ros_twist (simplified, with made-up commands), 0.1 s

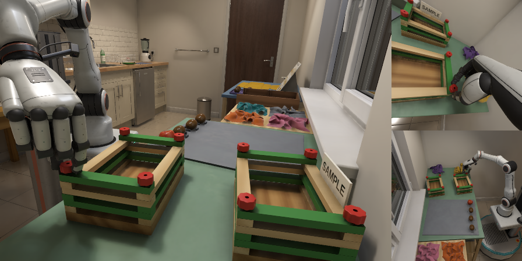R 370 -545 130, 1 0 -100, 87 -50 0, 7, tips 10 45 177, 32 83 179, 9 63 99, -14 59 87, -31 58 79. Base. Camera 689 -908 347, -18 93 -32, 98 20 4

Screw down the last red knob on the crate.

twist: {linear: {x: -0.001, y: -0.002, z: -0.003}, angular: {x: 0.00, y: 0.00, z: 0.00}}
gripper: {position: 0.000}
thumb: {thumb_x: 0.021, thumb_y: 0.003, thumb_z: -0.004}
index: {index_x: -0.016, index_y: 0.005, index_z: 0.000}
middle: {middle_x: 0.000, middle_y: 0.000, middle_z: 0.000}
ring: {ring_x: 0.000, ring_y: 0.000, ring_z: 0.000}
little: {little_x: 0.000, little_y: 0.000, little_z: 0.000}
cmd_vel: {linear: {x: 0.000, y: 0.000}, angular: {z: 0.00}}
